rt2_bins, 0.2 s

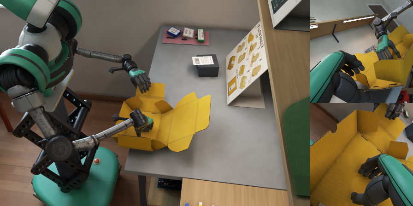R 426 -63 820, 0 -7 -100, 1 100 -7, 47, tips 15 16 124, 21 77 126, 4 77 125, -12 78 122, -28 80 109. L 389 169 877, 45 -63 -63, -35 52 -78, 49, tips 16 -13 125, 21 -77 125, 4 -77 125, -12 -78 122, -28 -80 109. Base. Camera 646 -1051 2000, -11 71 -70, 99 14 -1

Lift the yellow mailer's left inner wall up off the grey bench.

0 128 128 128 128 128 128 140 128 128 128 128 128 128 128 128 128 128 128 128 128 128 128 134 113 151 136 130 103 135 128 127 128 128 128 128 128 128 128 128 128 128 128 128 128 128 128 128
